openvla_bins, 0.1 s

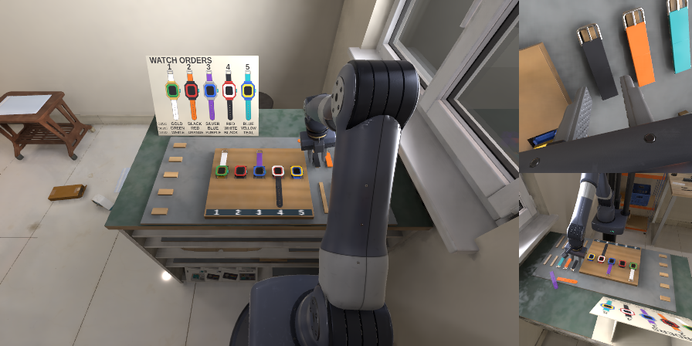R 209 -54 829, 19 61 77, 98 -11 -15, 34. Base. Head 0 52. Camera 1522, 0 -62 -79

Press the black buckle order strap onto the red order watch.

128 130 130 128 128 128 79 128 128 128 128 128
